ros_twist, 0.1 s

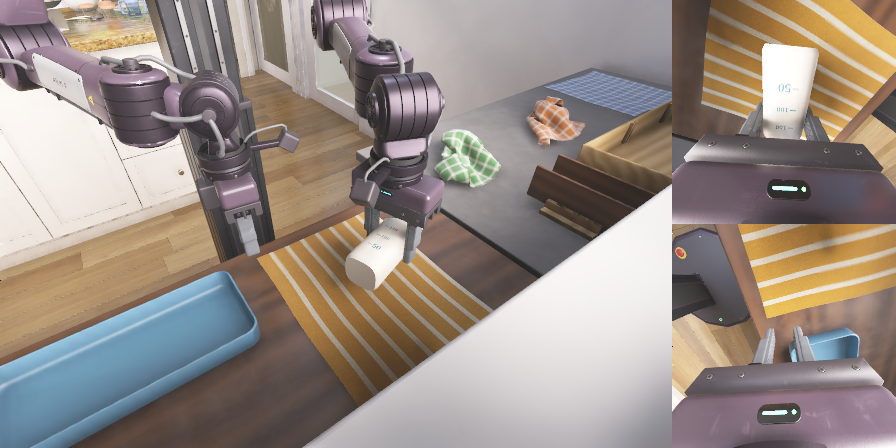R 330 -122 67, 8 1 -100, 98 -19 8, 27. L 472 39 71, 0 0 -100, -96 -29 0, 51. Base. Camera 751 -249 439, -63 44 -64, 59 81 -3

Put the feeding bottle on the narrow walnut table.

right_twist: {linear: {x: -0.002, y: 0.004, z: -0.009}, angular: {x: -0.01, y: 0.23, z: 0.37}}
right_gripper: {position: 0.027}
left_twist: {linear: {x: 0.006, y: -0.073, z: -0.015}, angular: {x: 0.01, y: 0.01, z: -0.67}}
left_gripper: {position: 0.041}
cmd_vel: {linear: {x: 0.000, y: 0.000}, angular: {z: 0.00}}
